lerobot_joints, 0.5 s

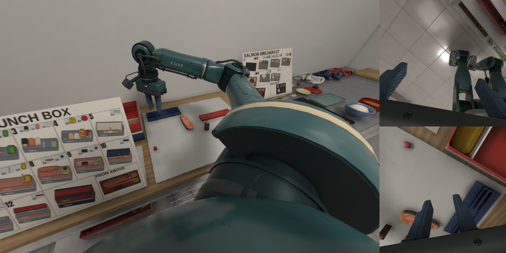R joints 86 61 -74 94 -90 102 -66, 475 -345 138, 1 1 -100, 99 16 1, 33. L joints 121 85 -87 132 -64 112 -128, 273 330 223, 0 0 -100, 0 -100 0, 110. Torso joints 358. Base. Head -53 42. Camera 80 -67 443, 45 -59 -67, -80 -60 0
{"right_j1.pos": 86.3, "right_j2.pos": 60.9, "right_j3.pos": -73.6, "right_j4.pos": 94.4, "right_j5.pos": -90.5, "right_j6.pos": 102.4, "right_j7.pos": -66.0, "right_grip.pos": 30, "left_j1.pos": 120.8, "left_j2.pos": 84.9, "left_j3.pos": -87.1, "left_j4.pos": 131.7, "left_j5.pos": -64.1, "left_j6.pos": 112.4, "left_j7.pos": -127.8, "left_grip.pos": 100, "t1.pos": 358.2, "forward.pos": 0.0, "left.pos": 0.0, "turn_left.pos": 0.0, "pan.pos": -53.1, "tilt.pos": 42.0}

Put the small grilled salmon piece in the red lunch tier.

{"right_j1.pos": 82.0, "right_j2.pos": 79.7, "right_j3.pos": -72.0, "right_j4.pos": 101.9, "right_j5.pos": -88.9, "right_j6.pos": 99.7, "right_j7.pos": -118.0, "right_grip.pos": 49, "left_j1.pos": 120.8, "left_j2.pos": 84.8, "left_j3.pos": -87.1, "left_j4.pos": 131.7, "left_j5.pos": -64.2, "left_j6.pos": 112.4, "left_j7.pos": -127.8, "left_grip.pos": 100, "t1.pos": 358.2, "forward.pos": 0.0, "left.pos": -0.1, "turn_left.pos": 0.0, "pan.pos": -53.1, "tilt.pos": 42.0}
